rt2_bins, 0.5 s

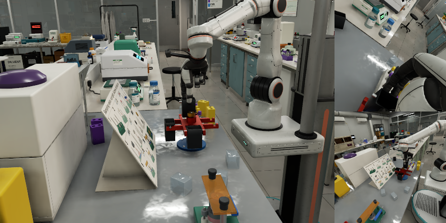R 434 69 1028, 1 -1 -100, -6 -100 1, 35, tips 22 37 177, 33 93 178, 9 94 178, -14 61 80, -31 59 72. Base. Camera 652 1279 1374, -10 -94 -31, -99 11 -2

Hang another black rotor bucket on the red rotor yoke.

0 128 128 114 128 128 128 218 128 128 128 128 128 128 128 128 128 128 128 128 128 128 128 128 128 128
